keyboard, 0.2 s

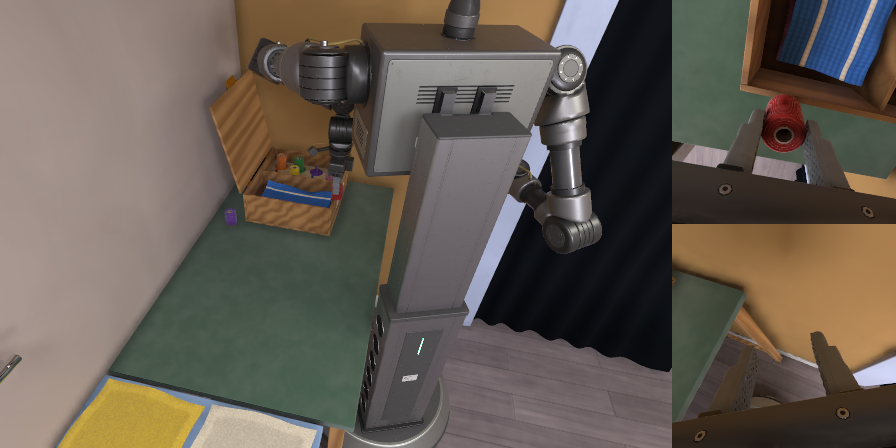R 453 781 1185, -24 72 66, 93 -2 36, 50. L 50 790 1098, 0 100 0, 21 0 98, 36. Base. Camera 969, 4 65 76, 100 -6 0

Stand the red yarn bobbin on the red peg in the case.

L> a27 w26 x10
